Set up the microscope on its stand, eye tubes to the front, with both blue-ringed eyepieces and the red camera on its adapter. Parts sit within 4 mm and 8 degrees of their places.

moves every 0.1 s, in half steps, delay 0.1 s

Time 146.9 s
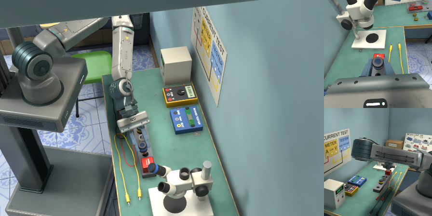C549 R485784450536564432408513464030e456709568

R485434383516526465500e546432379
R486436381516526465500e535434373
R494438383517526463500e519428371
R509438384519526462500e502420368
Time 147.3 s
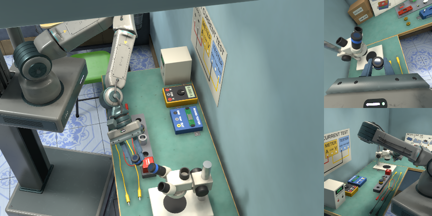C549 R481768423539562432410542487030e466690537

R529440390519524462500e488424377
R549446407517522466500e479438399
R560458430514516472500
R554474455509510483500
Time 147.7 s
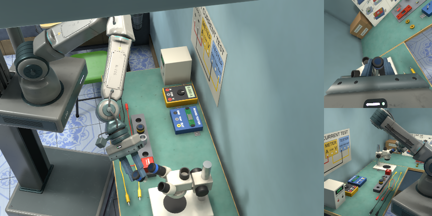C549 R487757402543560433424564508030e462677515

R540486475503504492500
R521496490
hold
hold
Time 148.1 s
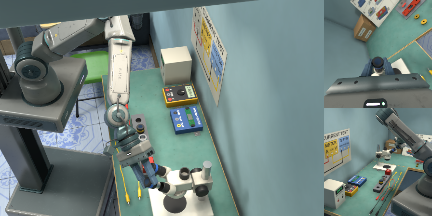C549 R494754397545559433428568512030e461676512

hold
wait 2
R503502500
R507506501
R510508501500500497500
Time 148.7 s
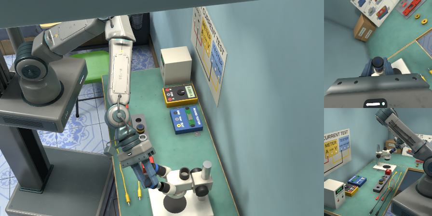C549 R494755397545559433428568511030e462676512

R508508503
R507508501
R507508501
R507508501
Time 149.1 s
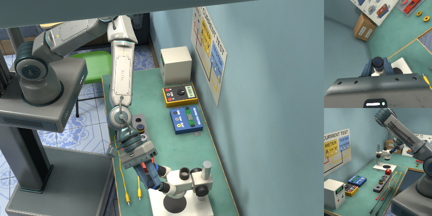C549 R496757397546559433429569511030e463678512

R508508503
R508508503
R507508501
R507508501
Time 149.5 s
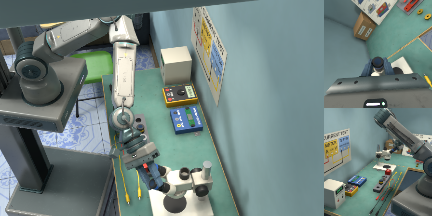C549 R498758397546559433429569511030e464680512

R507506501
R507506501
R507506501
R506506500
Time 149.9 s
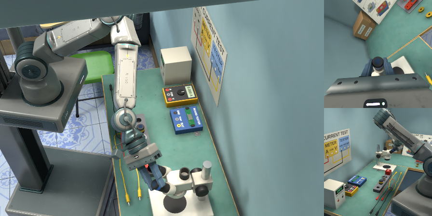C549 R499760398546559433429569511030e465681512

R504504501
R500500500
hold
hold
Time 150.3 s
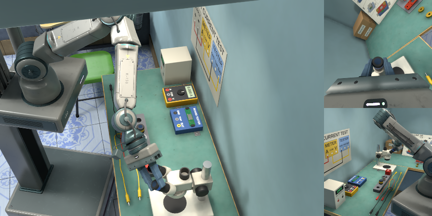C549 R499760398546559433429569511030e465681512

hold
hold
hold
R500500500500500500513
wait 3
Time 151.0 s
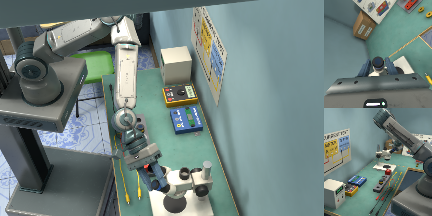C549 R499760398546559433428569511043e465681513

R500500500
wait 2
R490490504
R480478508
R472466514
R467466521499498501500
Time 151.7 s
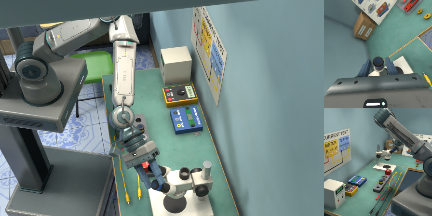C549 R496756399546559433429569511043e462677514

R472474539496492507500
R476486561490484513500
R480504588484476521500
R481520606480470525500
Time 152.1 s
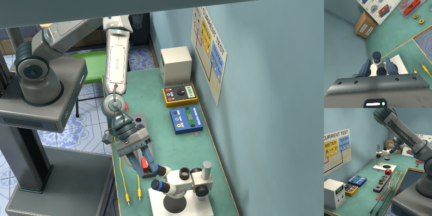C549 R491752408547558434424565503043e459674521

R485538616479466530500e504562620
R487552614477464531500
R490564612479466532500
R488568607480468531500
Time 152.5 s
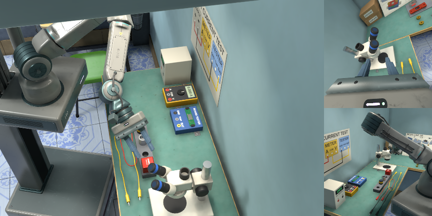C549 R488763435550560437414543471043e460689550

R488572605481468530500
R488574605480468531500
R488574605480468531500
R488572602479468530500e433594603
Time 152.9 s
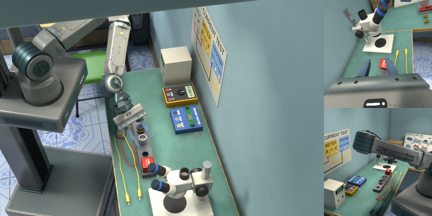C549 R486778456551562440417518448043e452707573

R490568589483474525500e432584585
R491562573489480520500
R494548551494488511500
R496532530497494506500
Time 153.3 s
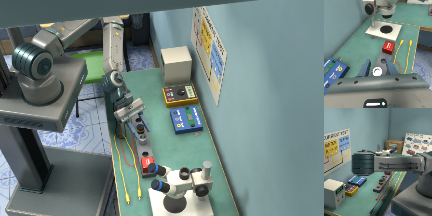C549 R485790472551564442424501435043e440722587

R499516513
hold
hold
R500500500
R500502500
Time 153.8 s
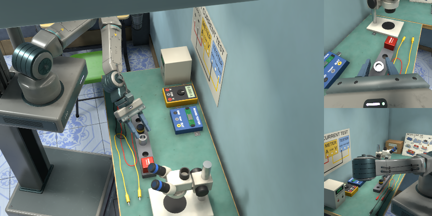C549 R485792474550564442425500434043e439723588

R500510500
R501518499
R501528499
R500534500
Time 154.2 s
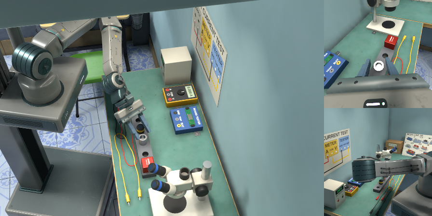C549 R485795474550564442425500434043e439725588

R500534500
R500532500
R500528500
R500524500
